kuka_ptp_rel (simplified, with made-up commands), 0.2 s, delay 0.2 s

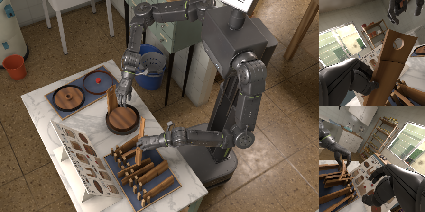R joints 72 34 -84 98 61 -39 29, 556 7 332, 5 26 -97, 72 67 21, 38, tips 12 14 104, 20 64 105, 5 65 105, -8 34 55, -17 33 50. L joints 4 27 -13 105 31 -37 11, 551 189 229, 39 -30 -87, -89 12 -44, 4, tips 14 -29 104, 20 -46 105, 5 -45 105, -8 -34 48, -18 -34 44. Torso joints 922. Base. Camera 836 906 1637, -26 -52 -82, -92 38 6

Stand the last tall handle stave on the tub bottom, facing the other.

R: PTP_REL {A1 -1.32, A2 -5.40, A3 2.11, A4 0.53, A5 -7.65, A6 -9.42, A7 16.37}
R: GRIP(38.2)
L: PTP_REL {A1 -0.82, A2 -4.98, A3 3.64, A4 2.62, A5 -3.78, A6 -5.06, A7 6.70}
L: GRIP(0.0)
L: SET_thumb({thumb_x -1.0, thumb_y 0.1, thumb_z 1.1})
L: SET_little({little_x -0.3, little_y -1.0, little_z -1.0})
